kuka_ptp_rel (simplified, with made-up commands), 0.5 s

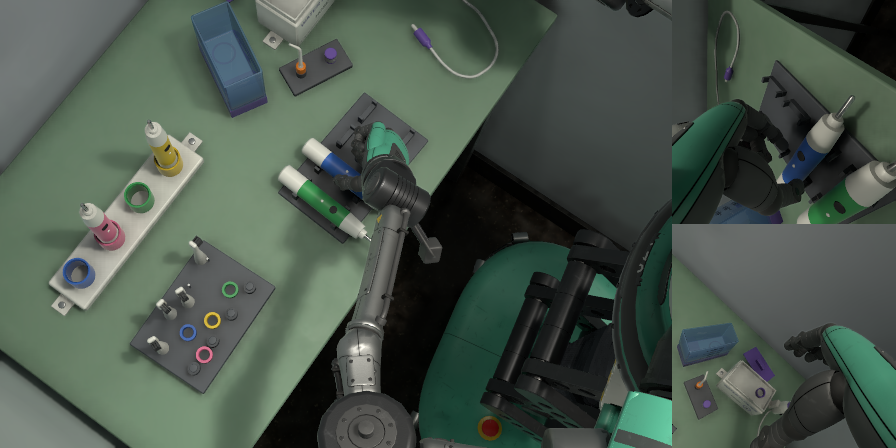R joints 66 27 -21 96 34 -109 22, 575 -224 354, 0 0 -100, 100 0 0, 96, tips 15 -12 123, 21 106 124, 4 106 125, -13 107 122, -28 104 102. L joints 90 24 -112 100 56 -37 -25, 481 -48 50, 62 10 -78, 23 92 30, 22, tips 15 -21 124, 15 -72 125, 6 -44 74, -10 -40 66, -21 -39 60. Torso joints 285. Base. Camera 344 348 1309, 9 -24 -97, -91 -42 2

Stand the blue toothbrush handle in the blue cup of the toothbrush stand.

L: PTP_REL {A1 -1.70, A2 0.05, A3 -0.56, A4 -1.29, A5 -1.61, A6 1.24, A7 -0.05}
L: GRIP(21.9)
